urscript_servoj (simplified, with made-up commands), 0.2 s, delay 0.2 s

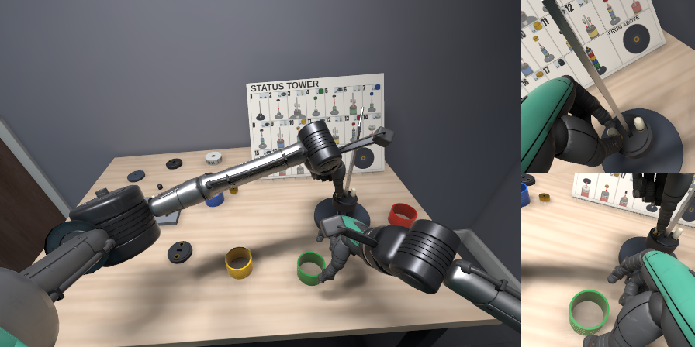R joints 58 34 -66 118 35 -65 70, 459 53 834, -9 40 -91, 97 24 0, 49, tips 15 3 125, 16 90 125, 7 44 74, -10 40 66, -21 39 59. L joints 71 29 -63 93 33 -76 79, 629 51 868, 9 -27 -96, -95 -30 0, 1, tips 15 -35 125, 16 -57 126, 6 -45 65, -10 -42 58, -22 -41 52. Torso joints 202. Base. Head 22 28. Camera 163 34 1262, 72 33 -61, 37 -93 -7
right: servoj([1.0068, 0.6004, -1.1596, 2.0525, 0.6183, -1.1268, 1.2140])
right: rq_move(126)
right: set_thumb([0.015, 0.003, 0.125])
right: set_index([0.016, 0.090, 0.125])
right: set_middle([0.007, 0.044, 0.074])
right: set_ring([-0.010, 0.040, 0.066])
right: set_little([-0.021, 0.039, 0.059])
left: servoj([1.2389, 0.4987, -1.1059, 1.6171, 0.5750, -1.3349, 1.3818])
left: rq_move(253)
left: set_thumb([0.015, -0.035, 0.125])
left: set_index([0.016, -0.057, 0.126])
left: set_middle([0.006, -0.045, 0.065])
left: set_ring([-0.010, -0.042, 0.058])
left: set_little([-0.022, -0.041, 0.052])
set_torso([0.202])
set_base([0.000, 0.000, 0.0000])
set_head([0.3874, 0.4927])

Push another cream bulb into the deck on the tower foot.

right: servoj([1.0071, 0.5997, -1.1596, 2.0505, 0.6193, -1.1260, 1.2130])
right: rq_move(125)
right: set_middle([0.007, 0.043, 0.074])
right: set_little([-0.022, 0.039, 0.059])
left: servoj([1.2317, 0.4977, -1.1090, 1.6139, 0.5687, -1.3278, 1.3844])
left: rq_move(255)
left: set_thumb([0.016, -0.043, 0.123])
left: set_index([0.018, -0.048, 0.123])
left: set_middle([0.006, -0.045, 0.064])
left: set_ring([-0.010, -0.041, 0.058])
left: set_little([-0.021, -0.041, 0.052])
set_head([0.3860, 0.4926])
